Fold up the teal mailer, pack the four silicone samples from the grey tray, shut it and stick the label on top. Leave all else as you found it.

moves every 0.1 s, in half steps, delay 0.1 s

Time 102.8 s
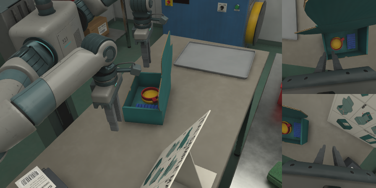C539 R469643387500600500481500402030e408593331 L493648480500600500478500402022e513568560

L489488521
hold
hold
hold
L498500502
B497499500
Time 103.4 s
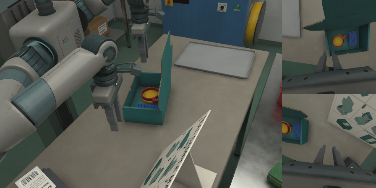C539 R469643387500600500481500402030e408593331 L491645483500600500478500402022e512566565

B488495500
B474489500
B460484499
B450480499
B444478498
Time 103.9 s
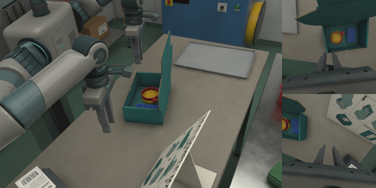C539 R460644386499600500481500402030e397593329 L482646482499600500478500402022e501565563

B443477499
B445478499
B451480499
B459483499
B471488499
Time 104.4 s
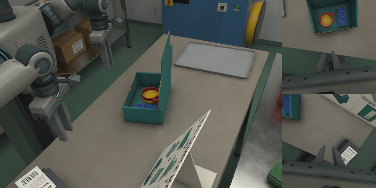C539 R427643380500600500480500402030e367593324 L450645476500600500478500403022e472566557

B485494500
hold
hold
hold
hold
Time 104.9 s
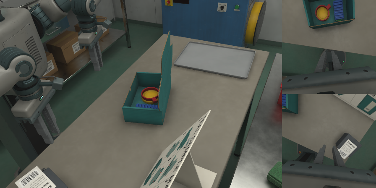C539 R420643379500600500480500402030e359593323 L443646475500600500477500403022e463566556

hold
hold
hold
hold
R525498511502496500500 L525498515498506500500
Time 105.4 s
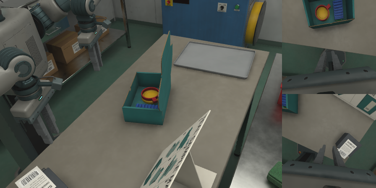C539 R419643379500600500480500402030e358593323 L442646474500600500477500403022e463566556

R551498519504490498500 L552498531496512500500
R587500531506484496500 L588498549494518500500
R612502540506482496505 L613498562492522500505
R626502543506480496500e604482535 L627498569490526499500
R630502545508478496511 L630498571490526499511
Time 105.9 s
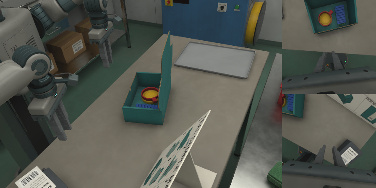C539 R432644382501600503488503401035e369592325 L454645480499600497469497405027e464572567

R628500543508478494500 L631498569490528497500e492550578
R628500543508478494510 L629496569490528497510e491544566
R630500543508478494500 L629496569490528497500e491538552
R630502543508478494511 L631496569490526497511
R632500541508478494500 L633498569492526498500
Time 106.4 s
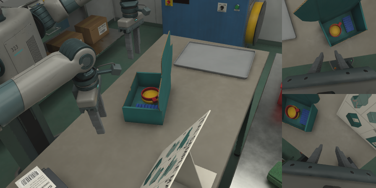C539 R459644391501600510504510401056e391589335 L482645495498599490450490414048e462582584

R632498537508478494508 L633494563492526498507
R631486527508478494500e592500573 L634486543492528498500
R627478515508480494500 L631476521490526497500
R606472502506482494500 L610470498492522498500e528500433
R578474496504486494500 L583472486494516498500
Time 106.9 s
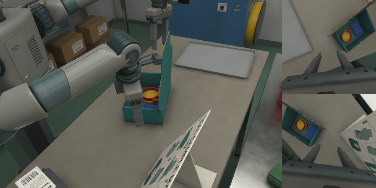C539 R488643398501599516520516403075e411590349 L511644506495598484435484426066e464588585

R542482494 L545480486498510498500
L519488489
R502494498 L502494496
hold
L498498500500500498500
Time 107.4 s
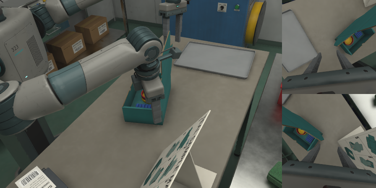C539 R498640397502598519527517405075e417589355 L522640504494598482429483432066e467588577

L498498500
hold
R498498500
R496496498 L496496496
hold
hold
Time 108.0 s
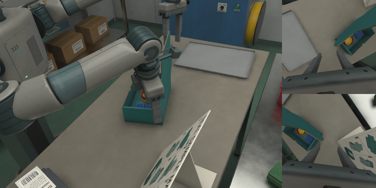C539 R498640397503598518526517405075e417589355 L522640504494598482429483432066e466587577

hold
hold
R508498536 L492496466
R518498571 L486496429
R527498602 L479496399
R527500600502500500474 L481498399500500500474e518494421
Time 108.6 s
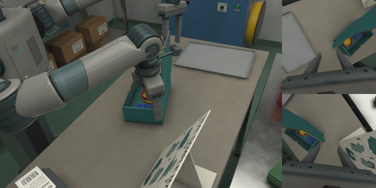C539 R499640402503598519526517405075e419589358 L521640499494598482429483432066e467587573

R516498573 L486498427e511494440
L490498461
R499496514 L493496486
R497496514502500498500 L491496487496498500500
R489496517498510496500 L483496489498488496500
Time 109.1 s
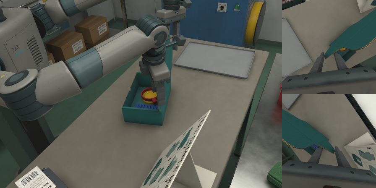C539 R503640413502598518526517405051e425588365 L519640487495598483429485431042e469586564

R479496521496520494480 L472496491500476492485
R471496525492528492500 L462494490503468490500
R470494532492530492469e488478493 L457494482502464492487
R471496525490532497500 L462498490508462494500
R477496525490532499492 L467498488510462497493
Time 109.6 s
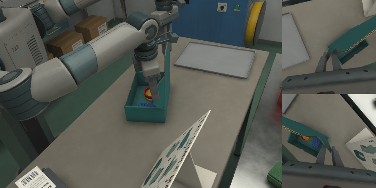C539 R499640416508599511513510401022e423586363 L515639485503599486441490420020e468583567

R478496529492534504500 L469498482510462499500
R481496527492534506494 L471498482510462501495
R484496533492534506500 L473496477510462503500
R490496532492536508496 L477498475510460505497e503482448
R496498536496544508500 L482498469508450506500e501480444
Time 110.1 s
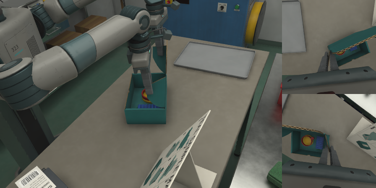C539 R495640422507600502489503401010e424581367 L509639482506600495465497406008e467578562

R502498530498552506500 L488498469506444506500
R503498522500542504500 L491498478502456504500
hold
R498498504500510500495 L496498496500492500500
hold
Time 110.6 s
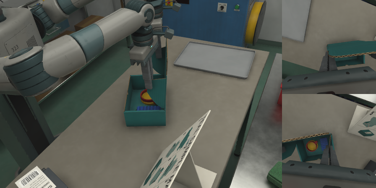C539 R496640428503600498461500408004e428578375 L506639477504600500496500400003e467575554

L498500502
R498498500
hold
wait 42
R496498500502502496500 L496500502500498498500
R488506501499502484500 L486508505497498486500
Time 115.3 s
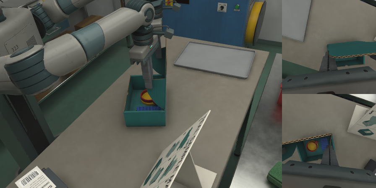C539 R496640428503600497460498408002e429578375 L506639476504600500496500400003e467575554

R476514505496500470500 L476516507493498472500
R466520506494500458500 L467524510490498459500
R462524508492500456500e461490450 L465528510490498455500
R466526508492500456500 L467534510488500455500
R470530506490502457500 L472538509488500457500
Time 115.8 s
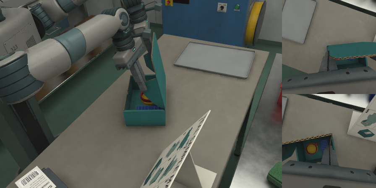C539 R490643429528596493461505408002e422577367 L501642477528596496497497400004e465572562

R472532505490502457500 L474540509488500457500e494502530
R474534505488500459500 L474542509490502457500
R474536499482490463500 L475544513494512456500
R474536495478480467500 L477542515500520456500
R480528495479482481500 L483532513502518468500
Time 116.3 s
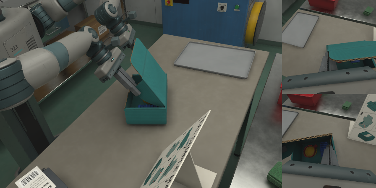C539 R485649430560579487467510406002e418577361 L496648479558581489491493401004e464571568

hold
hold
L498510504500502502500
hold
hold
R500502500498502506510 L498502502500502502507
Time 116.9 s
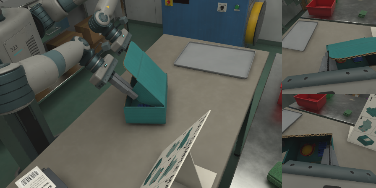C539 R483651430567573486474506404002e418579360 L494651480566574487485496401004e464573568

R498498500498502506518 L496498500500502502517
R496496492 L498492494
R491492485500500504500 L491488489
R475486481500490508500 L462484490502498504500e495476478
R461478484497480512500 L434478495506492508500
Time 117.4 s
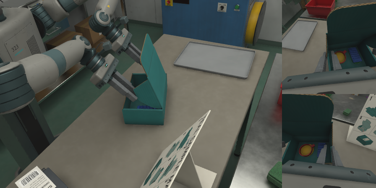C539 R482651429565574485473504404020e418579360 L494650480565575486484496401021e464573568

R449468487495472514500 L412472497507490512500
R446466491495470514500e444472461 L408472499509488513500
R462476496497478510500 L434480503
R480488499
hold
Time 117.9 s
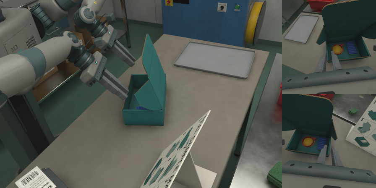C539 R473646426561579495490501400020e407574352 L478645479561579494491500400020e462564559

L498500502500500502500
hold
hold
R507500480497494516518 L519498529503514514519
R518502461496486530535 L541500556509528526538
